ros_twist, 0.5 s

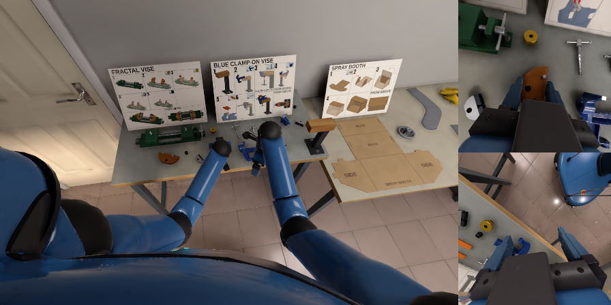R 530 -21 981, 2 1 -100, -96 27 -2, 94. L 619 183 921, 57 21 -79, 34 -94 0, 48. Base. Camera 99 16 1716, 52 12 -84, 22 -97 0

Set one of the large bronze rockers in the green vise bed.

right_twist: {linear: {x: 0.000, y: 0.000, z: 0.000}, angular: {x: 0.00, y: 0.00, z: 0.00}}
right_gripper: {position: 0.094}
left_twist: {linear: {x: -0.004, y: 0.049, z: 0.137}, angular: {x: 0.00, y: -0.01, z: 0.02}}
left_gripper: {position: 0.038}
cmd_vel: {linear: {x: 0.000, y: 0.000}, angular: {z: 0.000}}
